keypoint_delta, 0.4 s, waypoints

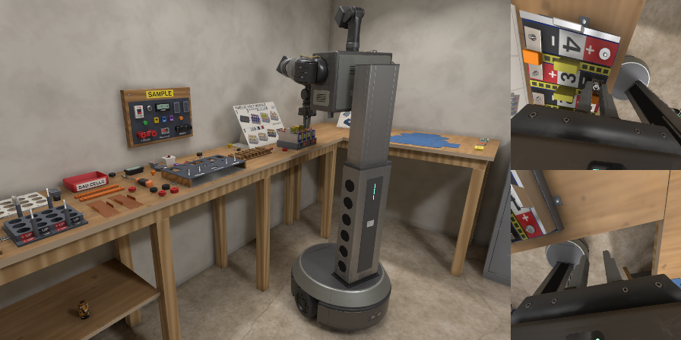R 516 288 2124, 0 100 0, 64 0 77, 27. L 337 341 2021, 0 100 0, 76 0 -64, 14. Base. Camera 1321, 0 30 95, 100 0 0

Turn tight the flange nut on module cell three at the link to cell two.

R500500500 L500498501506499532493499466 B500500500
